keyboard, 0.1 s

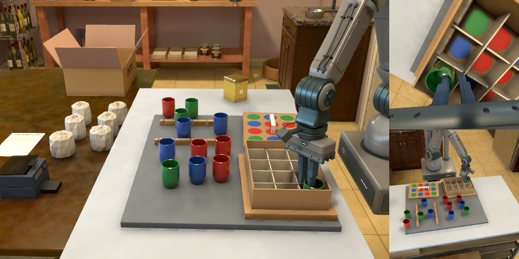R 275 547 851, 2 100 -4, -58 4 81, 17. Base. Camera 632, 0 43 90, 100 0 0

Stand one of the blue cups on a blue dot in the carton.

> a5 r12 w2
